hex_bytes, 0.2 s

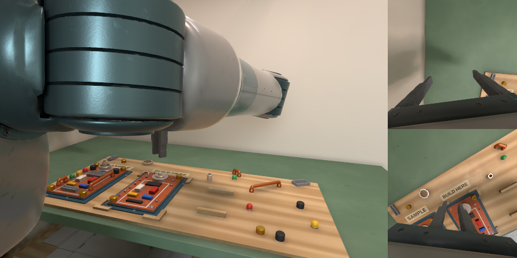R -106 241 789, 0 100 -1, 57 -1 -82, 34. L -475 217 1013, 0 100 0, 100 0 -5, 128. Base. Camera 328, 1 20 98, 100 -3 0

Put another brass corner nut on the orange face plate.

7BE62D8007EC7FF382BC1800800800800800800000800800800
